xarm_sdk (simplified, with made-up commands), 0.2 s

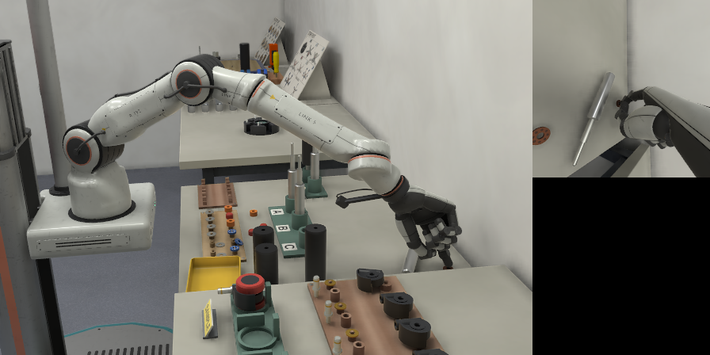R 818 -374 46, 25 -52 -82, 75 63 -17, 0, tips 46 111 134, 41 154 173, 8 57 91, -14 53 83, -31 53 77. Base. Camera 317 -1483 701, 11 93 -35, 99 -13 -3
arm.set_servo_cartesian([817.6, -374.4, 46.0, -168.3, 33.1, 136.5])
arm.set_gripper_position(0)
arm.move_thumb(46.3, 110.6, 134.2)
arm.move_index(40.8, 154.0, 172.7)
arm.move_middle(7.6, 57.4, 91.2)
arm.move_ring(-14.1, 53.4, 83.3)
arm.move_little(-31.3, 52.9, 77.4)
base.move(0.0, 0.0, 0.0)

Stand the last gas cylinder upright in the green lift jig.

arm.set_servo_cartesian([815.7, -370.1, 44.7, -167.6, 32.2, 138.4])
arm.move_thumb(46.3, 110.6, 134.4)
arm.move_index(43.5, 156.0, 172.8)
arm.move_middle(7.6, 56.6, 91.7)
arm.move_ring(-14.2, 53.4, 82.8)
arm.move_little(-31.0, 52.9, 77.3)
